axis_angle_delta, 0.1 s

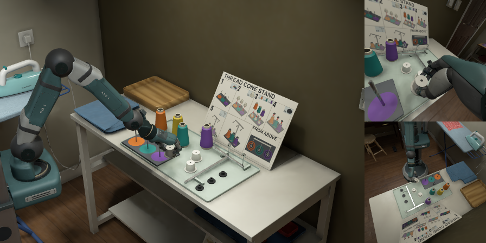R 595 -75 110, 28 32 -91, 76 -65 0, 28, tips 15 25 124, 24 68 125, 6 67 125. Base. Camera -206 -1654 1274, 41 76 -50, 87 -49 -1

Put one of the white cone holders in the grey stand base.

position: 0.1 0.8 5.1; rotation: -0.01 0.00 1.00 0.5; gripper: 1.3; thumb: 0.3 2.2 -0.6; index: -0.2 -1.3 -0.3; middle: 0.0 -0.9 -0.3
